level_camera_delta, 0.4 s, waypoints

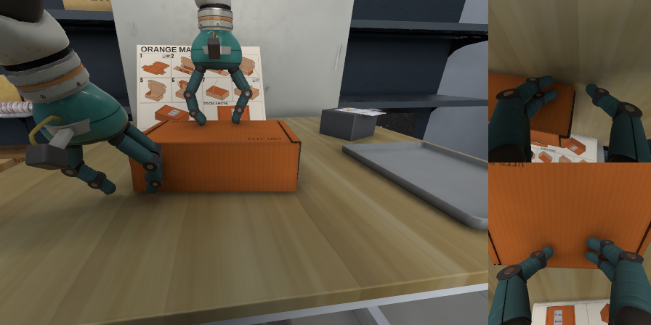R -50 80 447, -1 100 2, -99 -1 -11, 50, tips 0 -34 145, 12 34 146, -12 33 147. L -168 149 293, 11 92 38, -99 13 -3, 46, tips 0 34 145, 12 -33 146, -12 -26 145. Base. Head -6 22. Camera 177, 0 37 93, 100 0 0

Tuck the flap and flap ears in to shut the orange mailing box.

R482466514497501522501t500500501i500499501m500500500 L501501501500499500508t500500500i500500500m500483503 B500500500
